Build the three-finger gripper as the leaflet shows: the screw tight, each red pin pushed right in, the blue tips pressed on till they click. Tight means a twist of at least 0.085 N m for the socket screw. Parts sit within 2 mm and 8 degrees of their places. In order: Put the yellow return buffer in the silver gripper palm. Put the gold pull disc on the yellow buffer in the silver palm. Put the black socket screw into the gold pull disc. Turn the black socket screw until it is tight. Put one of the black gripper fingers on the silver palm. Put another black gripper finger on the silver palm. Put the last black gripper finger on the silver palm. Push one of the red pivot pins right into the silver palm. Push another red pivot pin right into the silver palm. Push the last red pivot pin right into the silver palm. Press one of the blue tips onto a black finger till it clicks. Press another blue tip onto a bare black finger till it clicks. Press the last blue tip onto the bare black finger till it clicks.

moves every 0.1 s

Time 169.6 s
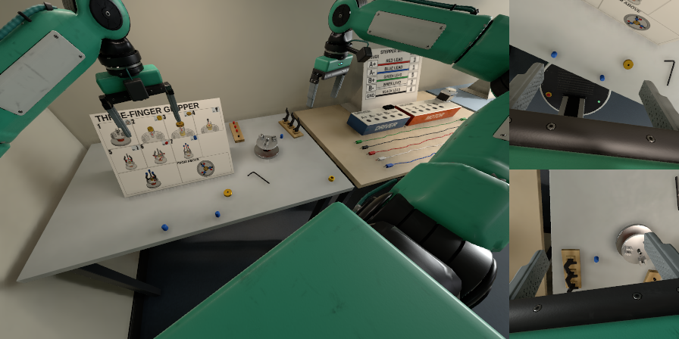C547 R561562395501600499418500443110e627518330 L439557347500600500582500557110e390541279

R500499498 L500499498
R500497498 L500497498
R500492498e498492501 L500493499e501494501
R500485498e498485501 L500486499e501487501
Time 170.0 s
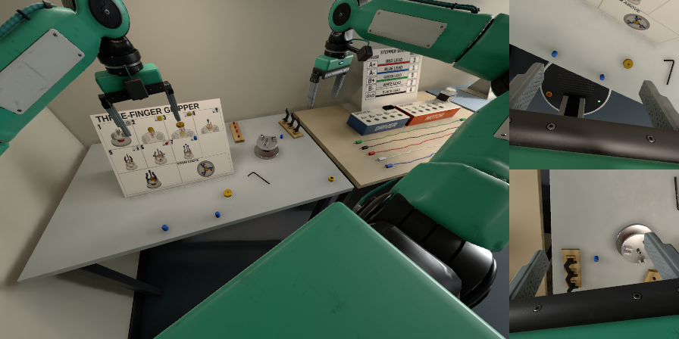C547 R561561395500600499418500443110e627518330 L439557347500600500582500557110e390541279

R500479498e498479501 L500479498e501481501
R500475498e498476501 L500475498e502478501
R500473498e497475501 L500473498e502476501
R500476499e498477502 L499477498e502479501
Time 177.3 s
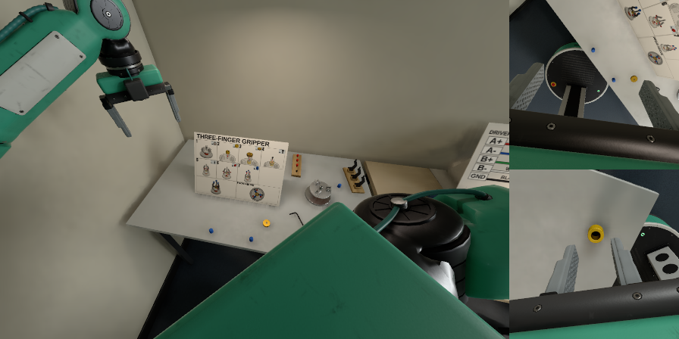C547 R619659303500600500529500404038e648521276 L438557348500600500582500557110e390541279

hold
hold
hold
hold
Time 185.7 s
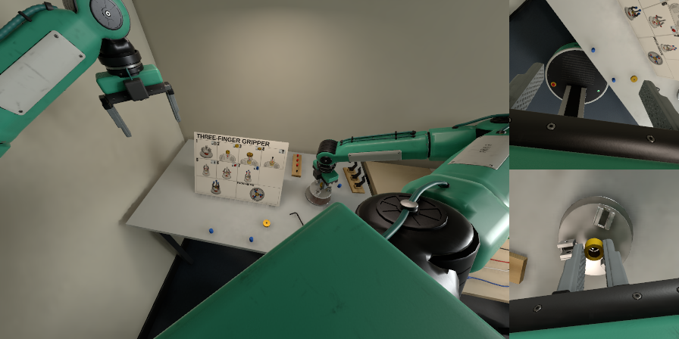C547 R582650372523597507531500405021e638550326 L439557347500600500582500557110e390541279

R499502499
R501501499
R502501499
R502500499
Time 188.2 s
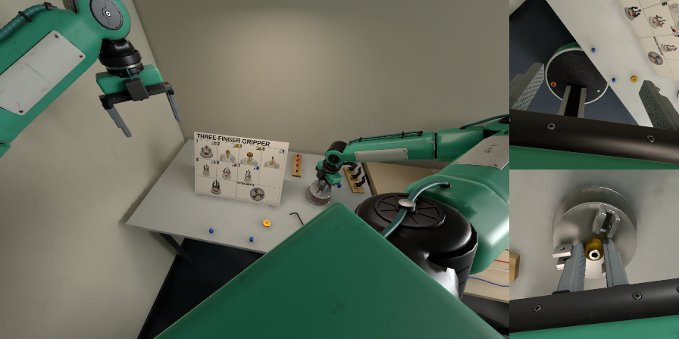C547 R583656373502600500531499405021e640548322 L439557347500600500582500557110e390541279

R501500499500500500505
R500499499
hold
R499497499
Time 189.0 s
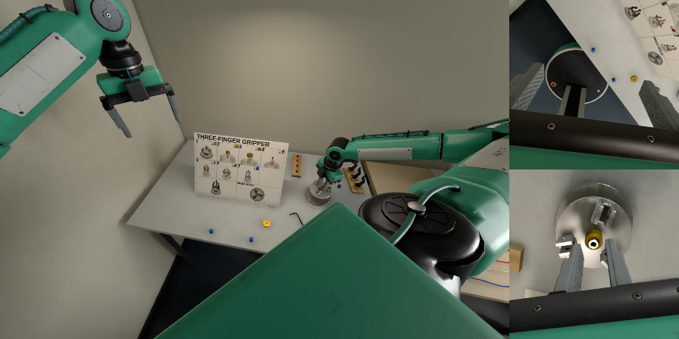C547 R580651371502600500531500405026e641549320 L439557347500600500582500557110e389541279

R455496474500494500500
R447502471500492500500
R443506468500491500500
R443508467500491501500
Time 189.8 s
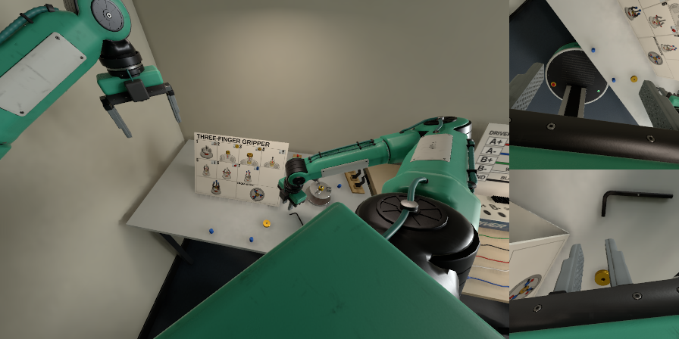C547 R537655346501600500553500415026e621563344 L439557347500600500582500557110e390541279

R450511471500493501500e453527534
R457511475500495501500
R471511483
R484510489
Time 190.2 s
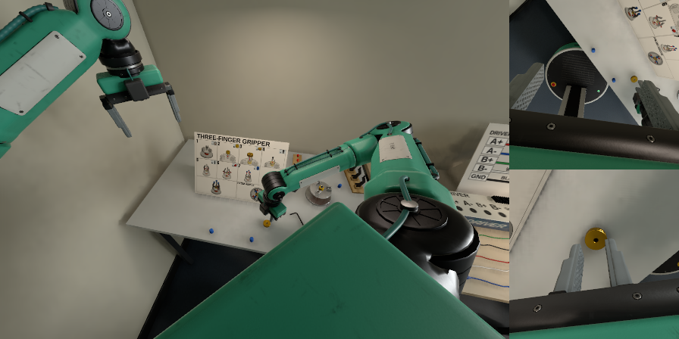C547 R520659337500600500560500420026e604573356 L439557347500600500582500557110e390541279

R494506495
hold
R500500499
hold
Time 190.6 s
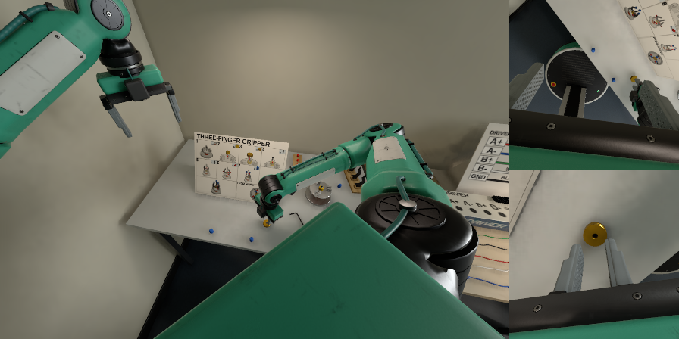C547 R518662335500600500560500420026e602575356 L439557347500600500582500557110e390541279

hold
hold
R500504498500500500522
R500509498499500499500
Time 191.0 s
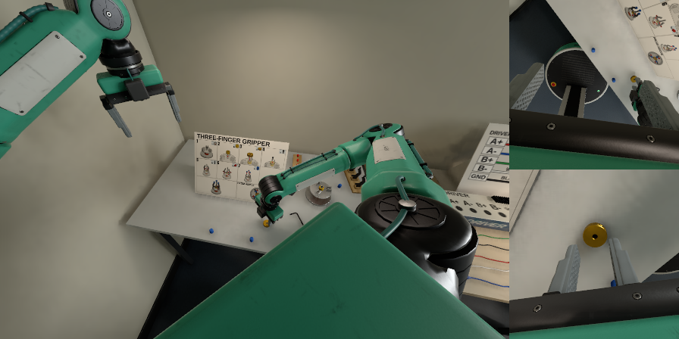C547 R518663335500600500560500420045e602575356 L439557347500600500582500557110e390541279

R500512498
R500512498
R501513498
R500512499
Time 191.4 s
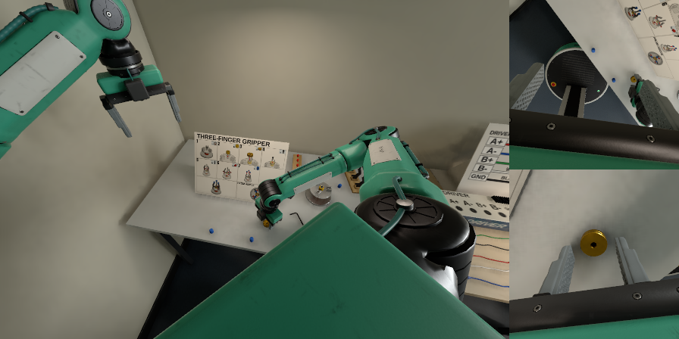C547 R518668335501600499560499420048e601578356 L439557347500600500582500558110e390541279

R500508499
R500505499
hold
hold
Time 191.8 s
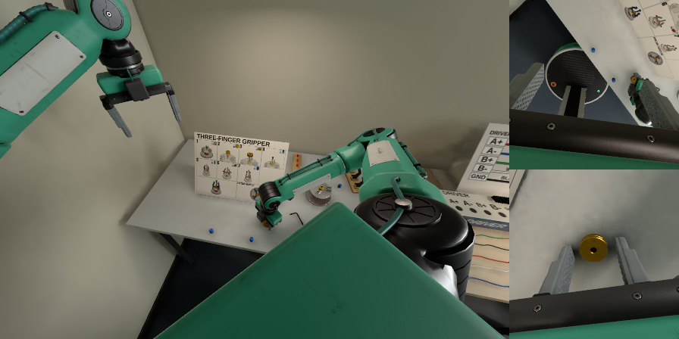C547 R518671335501600499560499420048e600579356 L439557347500600500582500557110e390541279

hold
R499499499500500500460
R499499499500500500460
R500499499500500500460
R500499499501500500469
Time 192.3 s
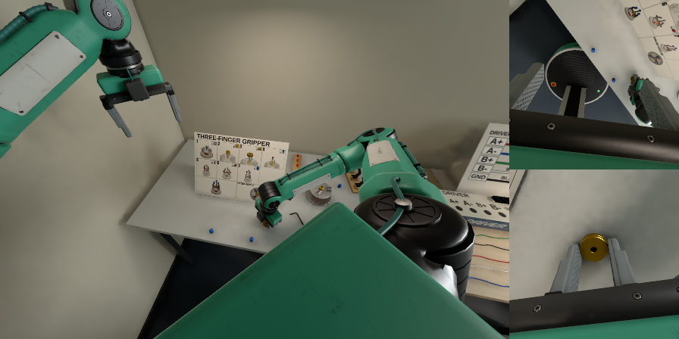C547 R518671335501600499560499420031e600579356 L439557347500600500582500557110e390541279

hold
hold
R500497498
R500495498
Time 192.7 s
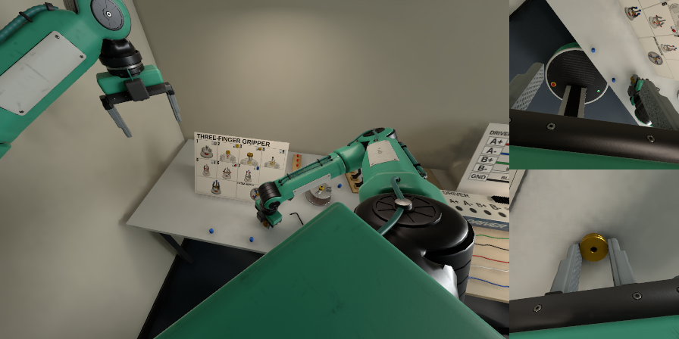C547 R518670335501600500560499420031e600579356 L439557347500600500582500557110e390541279

R506489502500499500500
R517481509501497500500
R529475516502495499500
R540475521504492498500
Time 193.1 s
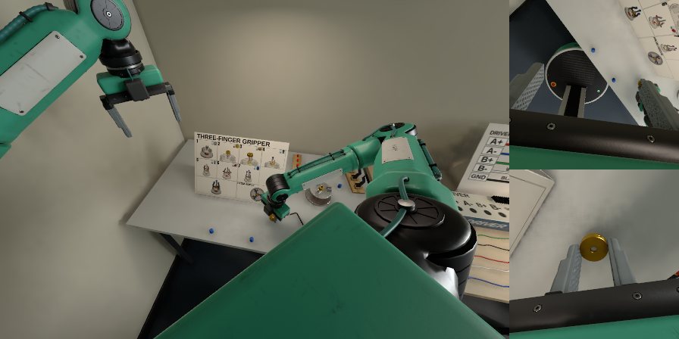C547 R527663340501600502564500423031e608573353 L439557347500600500582500557110e390541279

R546477524505489497500
R548479525505487496500
R548479526505486496500
R548479526506486496500
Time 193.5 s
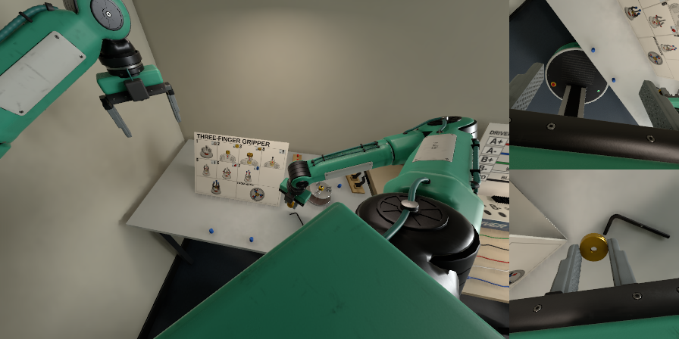C547 R546654351504600509577502437031e625561341 L439557347500600500582500557110e390541279

R548479526506486496500
R548479526506486495500
R549481527505487495500
R549484527504488495500e522485465
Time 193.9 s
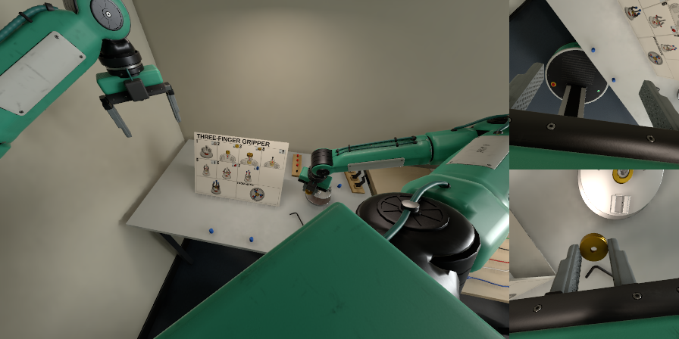C547 R566646363508598517588501453031e638551326 L439557347500600500582500557110e390541279

R546491525504490496500
R540500522503492497500
R530508515502495497500
R516512508
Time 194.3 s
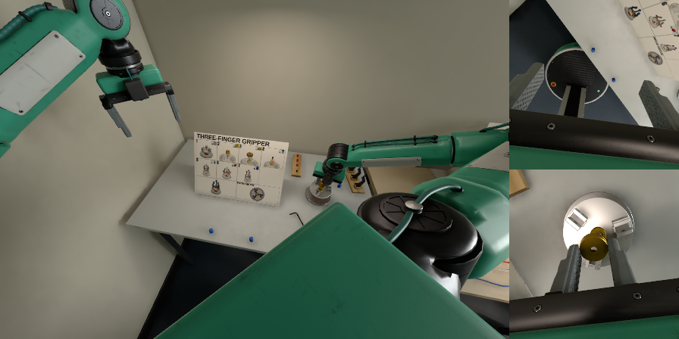C547 R581647372510597521593499462031e643546316 L439557347500600500582500557110e390541279

R505510502
R500505499
hold
hold
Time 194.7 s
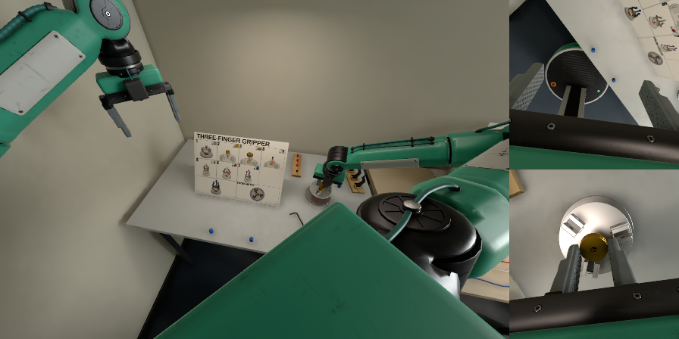C547 R582650372510597522593499462031e642547317 L439557347500600500582500557110e390541279

hold
R500499499
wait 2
R499500498
R499502497
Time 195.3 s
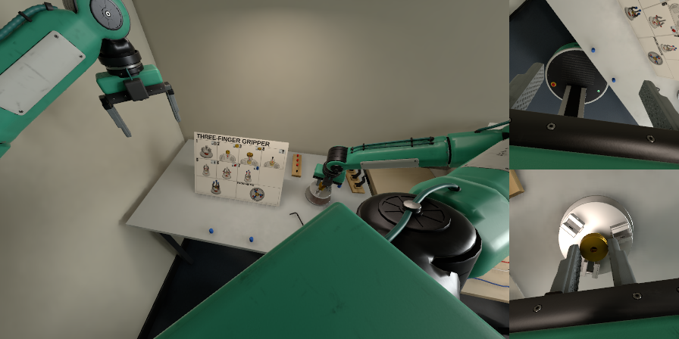C547 R582650372510597522593499462031e642547317 L439557347500600500582500557110e390541279

R500503497
R500502499
R500502500
R500501500
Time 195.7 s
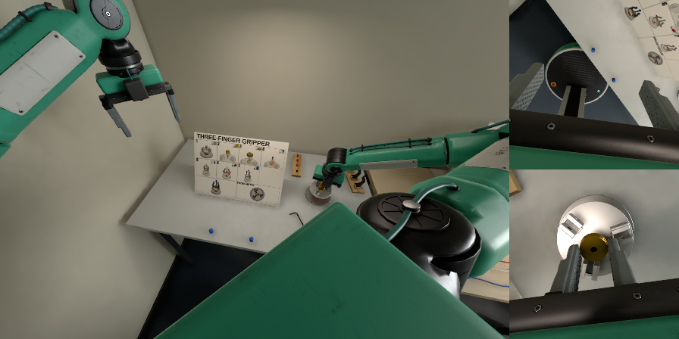C547 R582652372510597522593499462031e642547318 L439557347500600500582500557110e390541279

R501500501
R501499501499500501500
R501499501497500502500
R501499501494500503500
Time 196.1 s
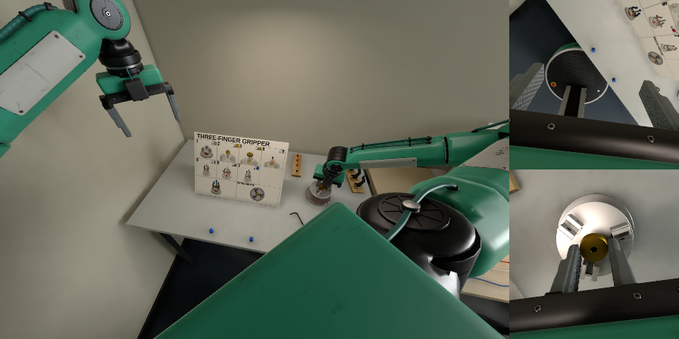C547 R582652372508598519593499462031e642547318 L439557347500600500582500558110e390541279

R500499501490500504500
R500500500489500505500
R500500499489500505500
R499499499492499504500
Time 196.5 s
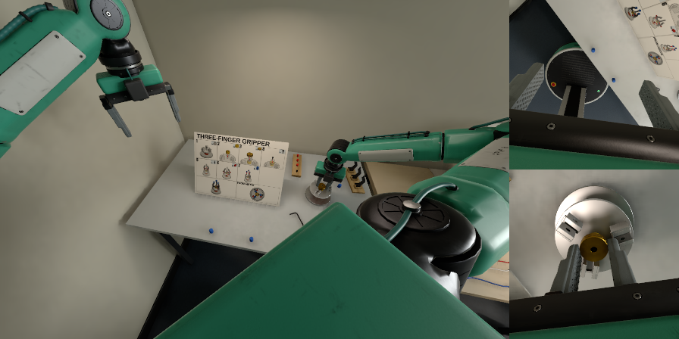C547 R582652372501600501592500462031e641548319 L439557347500600500582500557110e390541279

hold
R500499499499500500500
R500499499
hold
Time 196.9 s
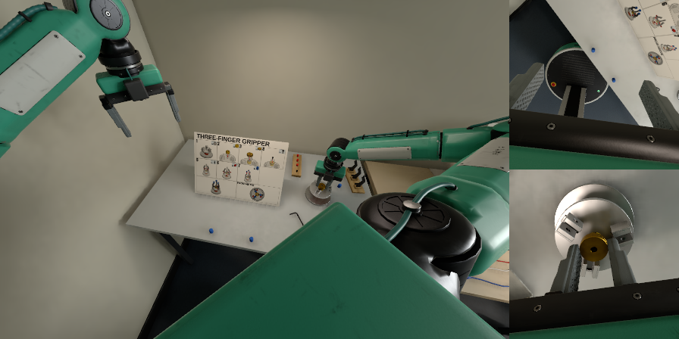C547 R582652372500600499593499462031e641548320 L439557347500600500582500557110e390541279

R500499499501500500515
R500499499501500500507
R500499498500500500500
hold
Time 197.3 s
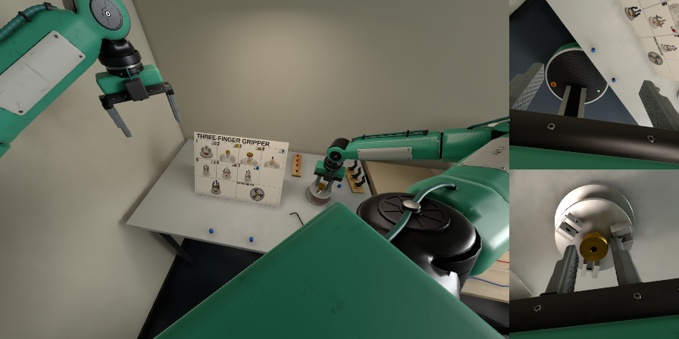C547 R582652372500600500593499462038e641548320 L439557347500600500582500558110e390541279

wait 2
R500498499
R500495499
R496491506500498500500
R488487519500494500500
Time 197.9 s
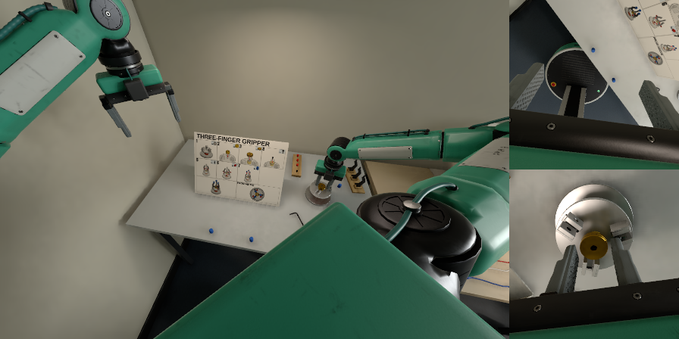C547 R582651373500600499593499463038e641548320 L439557347500600500582500557110e390541279

R480489535501487500500
R474494546501481500500
R471500551500477500500
R471505552500476500500
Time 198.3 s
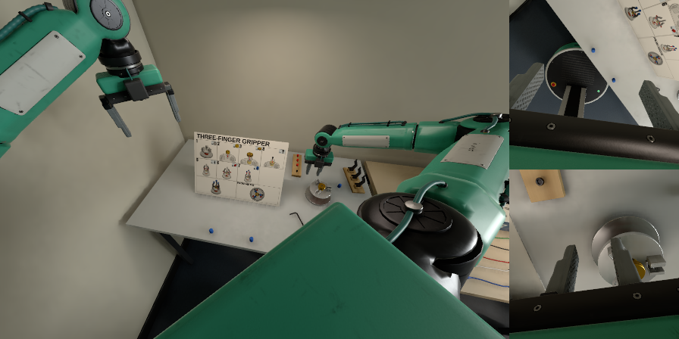C547 R573648388500600500598500483038e633554333 L439557347500600500582500558110e390541279

R474512547501478500500e466519539
R478519538501482500500e467515534
R485521526501488500500
R492519513501494500500
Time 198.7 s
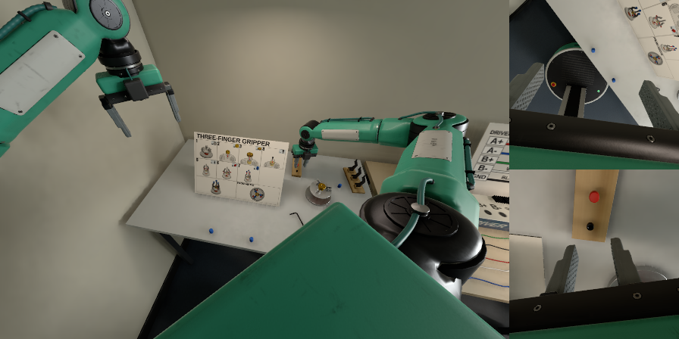C547 R563656407500600499599500513038e620561346 L439557347500600500582500557110e390541278

R498513503
R500506499
hold
hold
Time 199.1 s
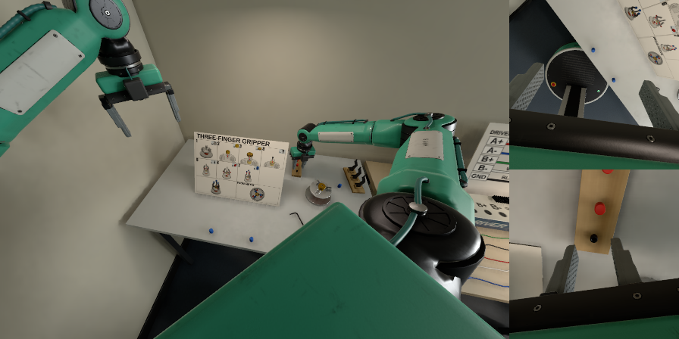C547 R562660409500600500599500515038e618562347 L439557347500600500582500557110e390541279

hold
hold
R500504499500500500490
R500510499
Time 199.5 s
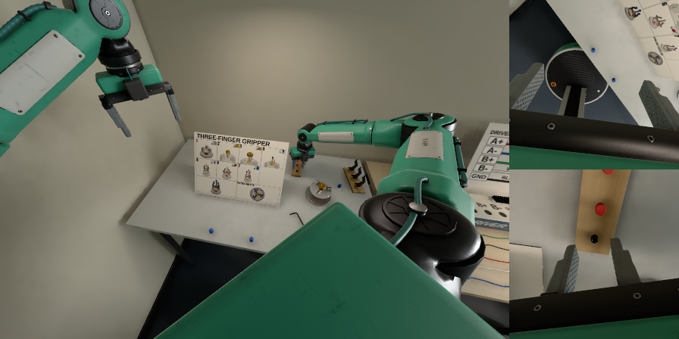C547 R562660409500600500599500515037e618562348 L439557347500600500582500557110e390541279

R500514499
R500514499
R500509498
R500504498
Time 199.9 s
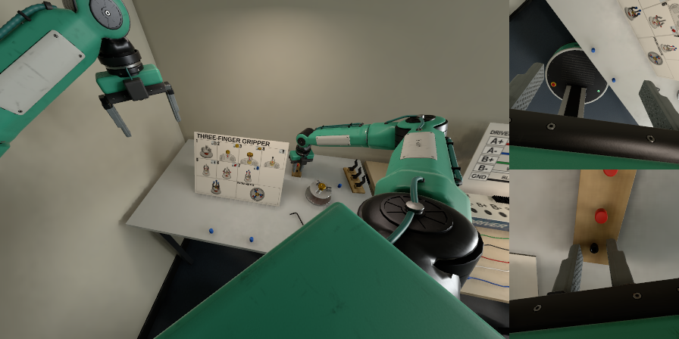C547 R562666409500600499599500515028e616564349 L439557347500600500582500557110e390541278

hold
hold
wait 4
R499498499
hold
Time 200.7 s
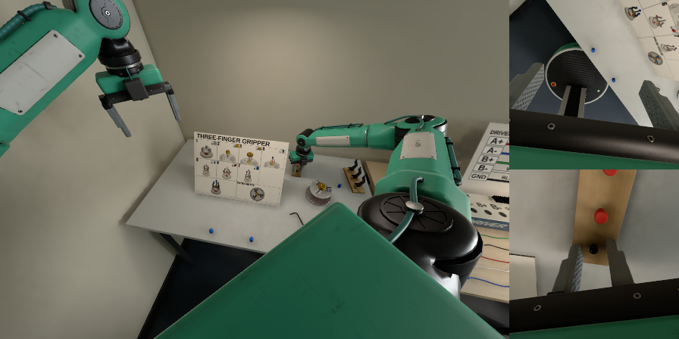C547 R562667409500600500599500515028e616564349 L439557347500600500582500558110e390541279

hold
hold
R500499499500500499472
hold
hold
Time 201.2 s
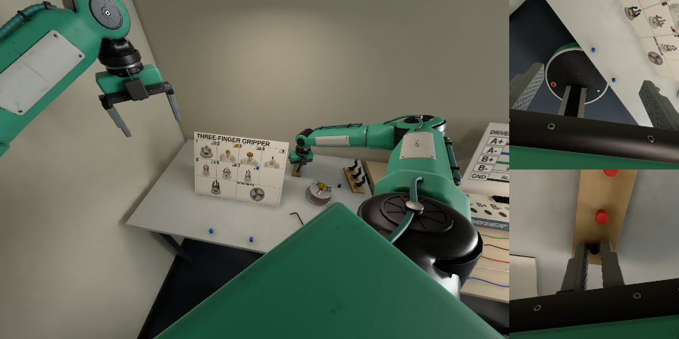C547 R562667409501600500599499515009e616565349 L439557347500600500582500557110e390541279

hold
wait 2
R500494498
R500487498
R503478493500498500500
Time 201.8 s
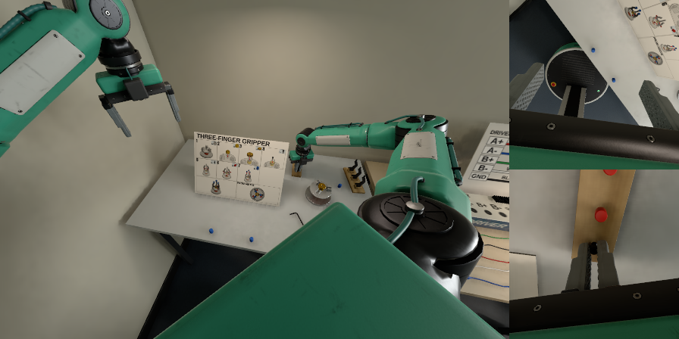C547 R562665409501600500599499515008e617564348 L439557347500600500582500557110e390541278

R509471482500494500500
R517467468500488500500
R523465457500482500500
R527465450500478500500
